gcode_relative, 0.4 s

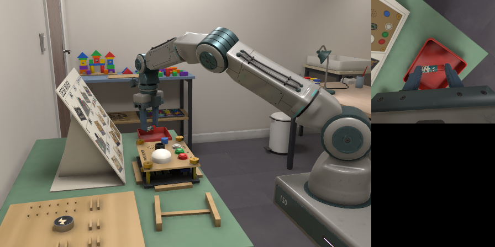R 458 -530 57, -1 0 -100, -79 -62 1, 49. Base. Camera 640 666 423, -25 -93 -29, -97 26 0

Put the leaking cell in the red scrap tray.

G91 G1 X-0.1 Y-0.5 Z-28.0 A0.0 B0.0 C0.0 S38.7
